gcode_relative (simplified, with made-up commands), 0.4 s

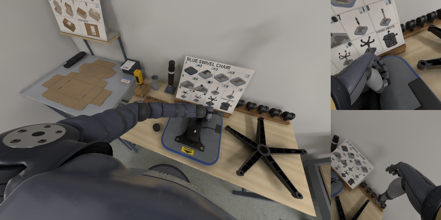R 510 -386 534, 33 12 -94, 88 32 35, 94, tips 15 -8 124, 21 101 125, 4 101 125, -13 102 122, -27 99 105. L 572 -134 62, -4 -41 -91, -100 10 0, 0, tips 17 -35 107, 19 -55 108, 7 -44 69, -10 -41 61, -21 -40 55. Base. Head 21 57. Camera 116 25 729, 51 20 -84, 36 -93 0

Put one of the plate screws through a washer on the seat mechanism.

T1 G91 G1 X0.0 Y0.0 Z0.0 A0.0 B0.0 C0.0 S94.0
T2 G91 G1 X-0.6 Y1.2 Z0.5 A-6.1 B0.4 C0.2 S0.0
